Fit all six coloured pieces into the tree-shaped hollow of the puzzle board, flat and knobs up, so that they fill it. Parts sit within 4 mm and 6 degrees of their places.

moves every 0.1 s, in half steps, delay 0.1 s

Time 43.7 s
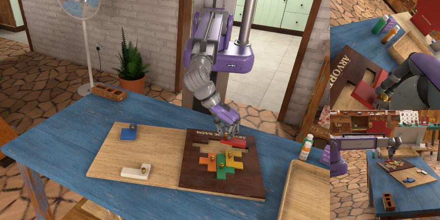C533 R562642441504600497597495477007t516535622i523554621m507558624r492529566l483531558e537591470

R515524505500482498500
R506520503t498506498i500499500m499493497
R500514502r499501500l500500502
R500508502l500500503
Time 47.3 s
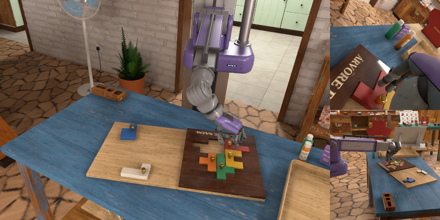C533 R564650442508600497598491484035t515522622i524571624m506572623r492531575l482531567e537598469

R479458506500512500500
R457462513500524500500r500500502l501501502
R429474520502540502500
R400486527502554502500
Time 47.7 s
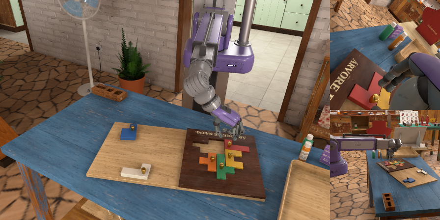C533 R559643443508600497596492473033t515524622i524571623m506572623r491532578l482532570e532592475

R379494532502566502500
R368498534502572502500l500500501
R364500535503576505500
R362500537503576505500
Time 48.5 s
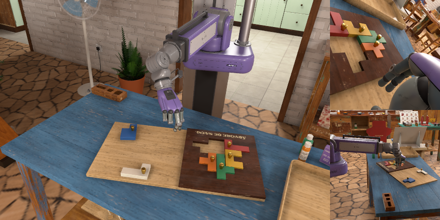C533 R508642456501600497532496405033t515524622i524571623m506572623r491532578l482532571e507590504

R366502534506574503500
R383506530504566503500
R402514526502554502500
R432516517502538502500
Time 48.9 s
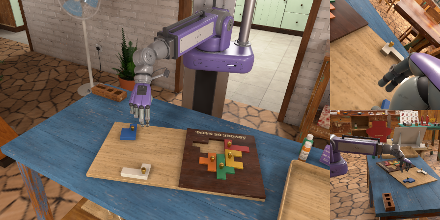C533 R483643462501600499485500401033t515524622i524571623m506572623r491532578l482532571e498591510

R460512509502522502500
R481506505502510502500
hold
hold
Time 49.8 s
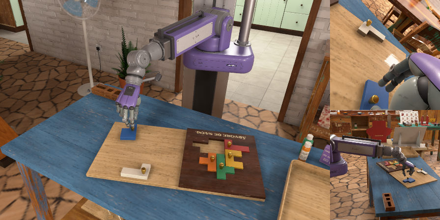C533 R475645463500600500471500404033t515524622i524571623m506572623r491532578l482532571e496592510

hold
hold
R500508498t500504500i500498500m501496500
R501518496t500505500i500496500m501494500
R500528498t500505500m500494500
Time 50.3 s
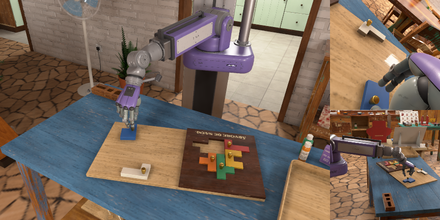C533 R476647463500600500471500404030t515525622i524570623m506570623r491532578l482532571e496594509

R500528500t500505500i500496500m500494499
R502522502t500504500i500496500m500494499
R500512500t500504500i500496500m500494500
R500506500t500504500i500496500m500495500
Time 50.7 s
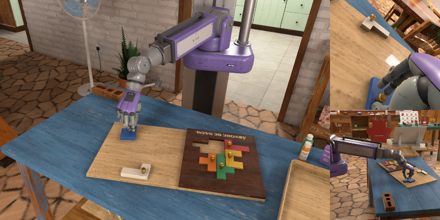C533 R476651463500600500471500404018t515531622i524565623m507563623r491532578l482532571e496598509

Rt500505500i500496500m500496501
Rt500505500i500496499m500495500
Rt499500500i500496499m500500499
Ri500497499m500500499
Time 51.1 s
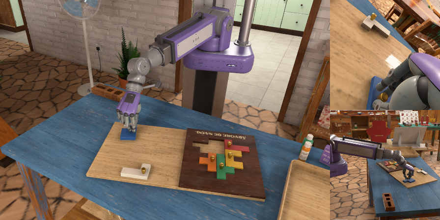C533 R476652463500600500471500404011t515534623i524560622m507559624r491532578l482532571e496598509

Ri500499500
Ri500501501
hold
Ri500499500
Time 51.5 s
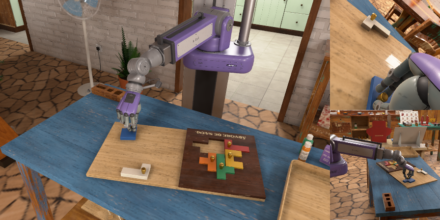C533 R476652463500600500471500404012t515533622i524560622m507560623r491532578l482532571e496598509

Ri500496499
Ri500495499
Ri500496499
Ri500497499
Rt500504499i499500500m500498499
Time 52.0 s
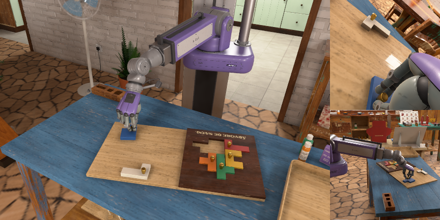C533 R476652463500600500471500404010t515533622i524555621m507560623r491532578l482532571e496598509

Rt501509497i499498499m499496498r500499498l501500499
Rt501512496i499497499m499495498r500499496l502499496
Rt501510497i499496499
Ri499496499m500494498r500499496l502499496
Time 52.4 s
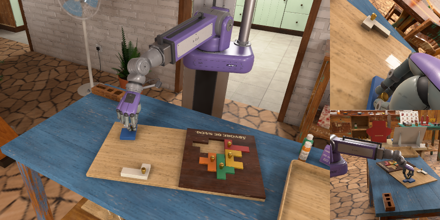C533 R476652463500600500471500404006t515536622i523554621m506560623r491531576l483531567e496598509

Rr500499496l502499496
Rt501509497i499495499m500493498r500499496l501499496
Rt501510497r500499496l501499496
Rr500499496l501500496
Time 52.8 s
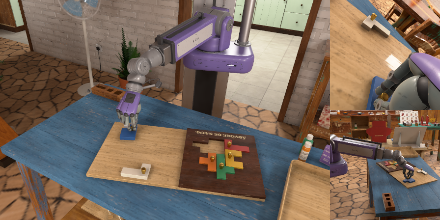C533 R476652463500600500471500404006t515535622i523553621m506559623r492530572l483530562e496598509

R500490500t500509497i500497499r500499496
R500480502m500495498r500499496
R500464502i500498499r500499496l500500498
R500452502t500508497r500500496l500501499
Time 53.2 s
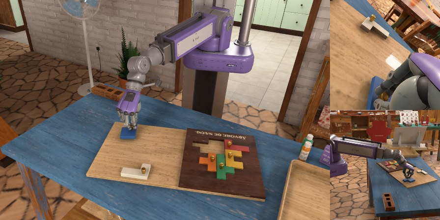C533 R476649463500600500471500404006t515535622i524553621m506559623r492528568l484530559e496595509

R502450500r500500496l500501499
R500458500m500494497
R500476500500502500500r500500497
R500488500
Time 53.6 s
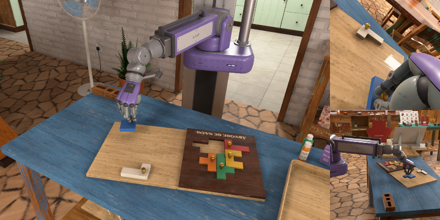C533 R476641463500600500471500404006t515535622i524553621m507559623r492529566l483531557e497589509

R502498500500500500500
hold
hold
R502498500500498500500
R508496499500494500500
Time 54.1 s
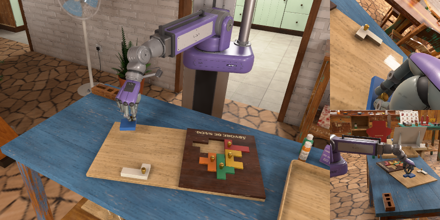C533 R476641463500600500471500404006t515535622i524553621m507559623r492529565l483531557e497589509

R525494494500484500500
R547494488500472500500
R574496480500456502500
R598498474498442502500
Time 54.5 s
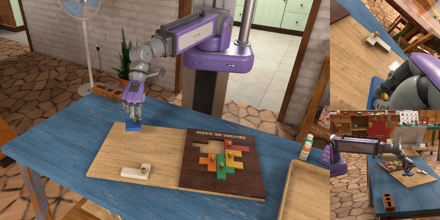C533 R484640460499600500489500401006t515535622i524553621m507559623r492529565l483531557e500588508

R619498470498430502500
R629498468498422500500
R636498467500418500500
R634500464498418500500
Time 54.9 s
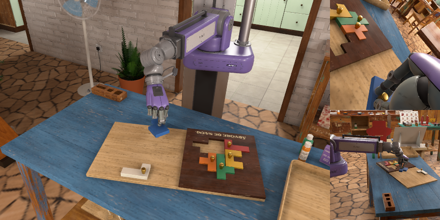C533 R509640454497600499538500408006t515535622i524553621m507559623r492529565l483531557e509588500

R632500464498420498500
R627500467498424498500
R610504472498434498500
R593510478498442498500
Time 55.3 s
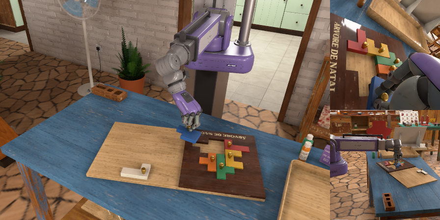C533 R534640448498600497579500438006t515535622i524553621m507559623r492529565l483531557e520589487

R564518483498460498500
R541524489500476498500
R519526495500488498500
R508522499
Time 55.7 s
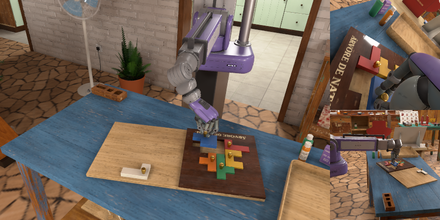C533 R543645445499600496590499455006t515535622i524553621m507559623r492529565l483531557e525592480

R500514502
R500506502
hold
hold
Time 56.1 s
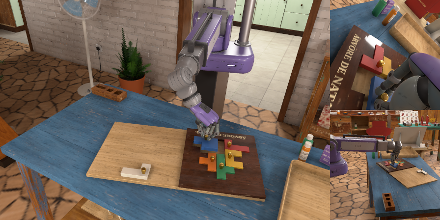C533 R544647445500600496590499456006t515535622i524553621m507559623r492529565l483531557e525594480

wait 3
R498498502
hold
hold
Ri500499500m499493497r500501498
hold
hold
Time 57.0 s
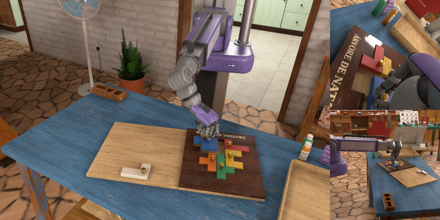C533 R544647445500600496590499456006t515535622i524553621m506559623r492529565l483531557e525594480

R500500502
R500504502
R500508502
R498508502
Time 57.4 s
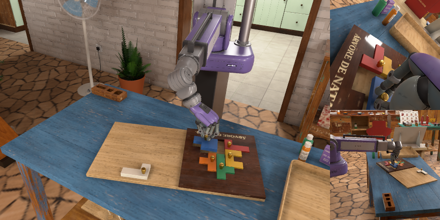C533 R544648445500600496590499456006t515536622i524553621m506559623r492529565l483531557e525595480

R498508502
R500510502
R500510502
R500510502500502498500
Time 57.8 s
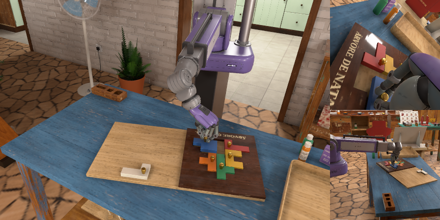C533 R543650446500600496590499456006t515535622i524553621m506559623r492529565l483531557e525597480

R498510502
R496510499500502500500
R498496500
hold
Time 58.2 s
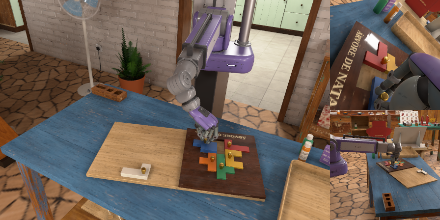C533 R543652446500600497589498455006t515536622i524553621m506559623r492529565l483531557e525598480

hold
R500498500500498500500
hold
hold
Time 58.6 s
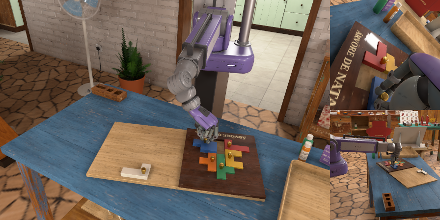C533 R543651445500600497589499455006t515536622i524553621m506559623r492529565l483531557e525597480

R500498502
R500492502502500498500
R498488502505500497500t499507498
R498486500505498497500
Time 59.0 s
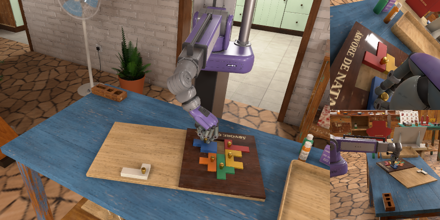C533 R543650446500600498589498455006t515536622i524553621m506559623r492529565l483531557e525597479

R498488500507498497500
R500488500507498495500
R500494500507498495500
hold
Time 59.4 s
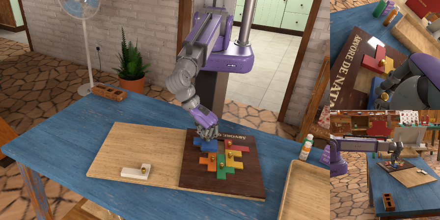C533 R543648445503600502590498456006t514535622i524553621m506559623r492529565l483531557e523595476

R498504502t500506498m500494497
R498508502t500505499i499500500m500495498r499500499l500500502
R500510502r499500501l500500503
R500510500l500500504
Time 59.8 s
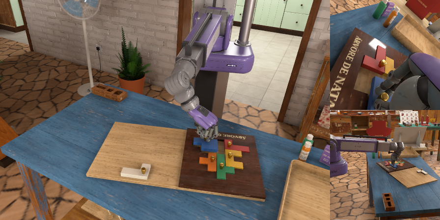C533 R543649445504600503590498457006t514535622i524553621m506559623r492529565l483531557e523597476

R500510500i500499500r500500501
R498510502
R498508502500502500500
R498508502
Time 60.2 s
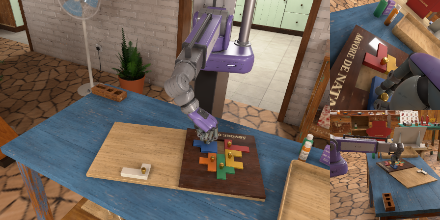C533 R543651445504600503590498457007t514535622i524554621m506559623r492529568l483531560e523599476

R498506502
hold
Rt500506498
Rt500507497i499498499m500494497r500500498l501500501
Rm500493497r500500497l501500500
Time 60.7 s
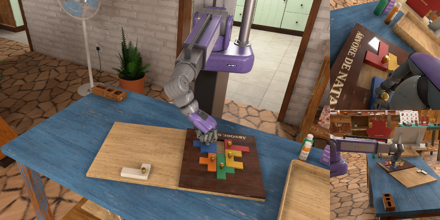C533 R543652445504600503590498456006t514536622i524554621m506559623r492529568l483531560e523599476

Rt500505498m500496498r500500498
R500498502t500501500i500499500m500499500r500500499l500500501
Rt500499500i501500500m500501500r500500501l500500501
Ri500501500
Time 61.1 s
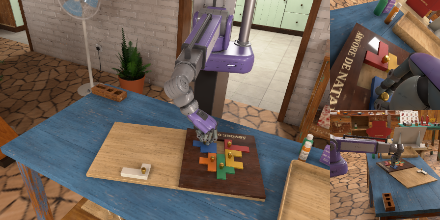C533 R543652445504600503590498456008t514535622i524554621m506560623r492529567l482531560e523599476

Rt500499500i500501500m500501500
Rt500499500i500502500m500501500
Rt500496500i500504501m500504500
Rt500493500i500511502m500508500r500500503l500500503
Rt500491500i500514502m500510500r500500505l500500505
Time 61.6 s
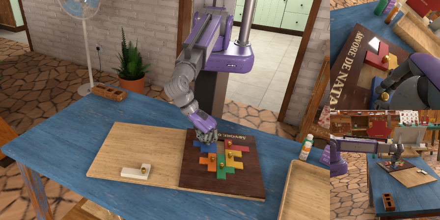C533 R543652445504600503590498456013t514532622i524557622m506563623r492529568l482531560e523599476

R500496500t501492500i500513501m500509500r500500505l500501508
R500492500i500507500m500504500r499500504
R498484502r499501503l500502505
R498472502m500499500r499501502l500501502
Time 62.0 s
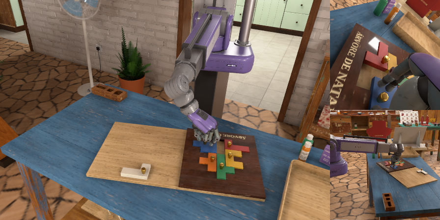C533 R543652445504600503590498456033t515524622i524571624m506573623r492529575l482531567e523598476

R492462497500504500500r500501502l500501502
R482458489500512500500r500501502l500501502
R460464475498524502500
R435476456498538502500
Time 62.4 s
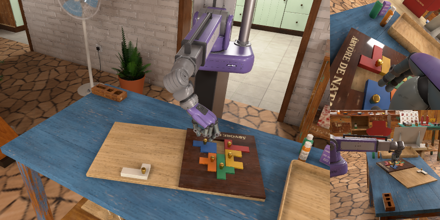C533 R541644444504600503587498451034t515523622i524571623m506572623r491531577l482532569e520592476

R413486440498552502500
R397494429500564502500
R387496424499568504500
R384498421499570504500t500501500
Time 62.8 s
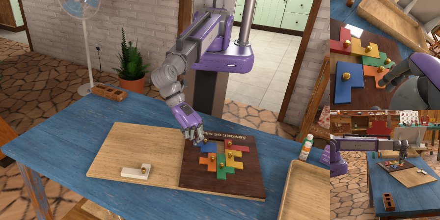C533 R523642431504600502564499423034t515523622i524571623m506572623r491531578l481533570e510591471

R384500421497570506500
R387502424497570506500
R399506430499564506500
R415512441499552504500
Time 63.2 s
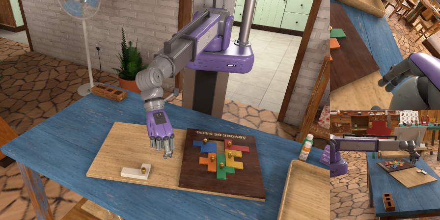C533 R501642416502600500522500403033t515524622i524571623m506572623r491531578l481533570e500591463

R438514457499538504500
R464510475497524504500
R486506489
R496502499500504502500
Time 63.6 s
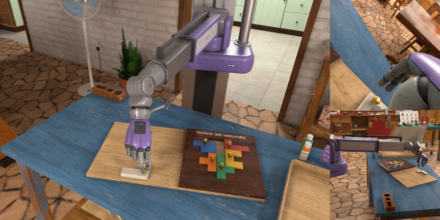C533 R490645407501600500499500400033t515524622i524571623m506572623r491531578l481533570e497593458

hold
hold
hold
R502508498t500502500i500497500m500498500l501500501
